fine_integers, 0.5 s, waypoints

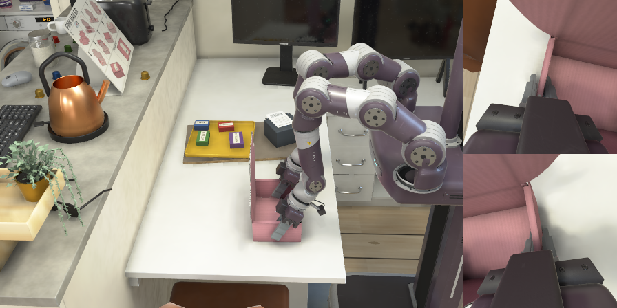R 434 -66 23, 48 0 -88, 1 -100 1, 13. L 433 157 36, 49 10 -86, 7 -99 -8, 16. Base. Camera 410 1379 1164, 10 -82 -56, -100 -8 -5
43429,-6577,2349,30417,191,7700,1309,43289,15686,3636,-29429,-663,-7798,1640,0,0,0

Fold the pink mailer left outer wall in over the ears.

43456,-6512,1584,30279,194,8200,733,43423,15836,1683,-28968,-1026,-7702,3219,6,5,-1
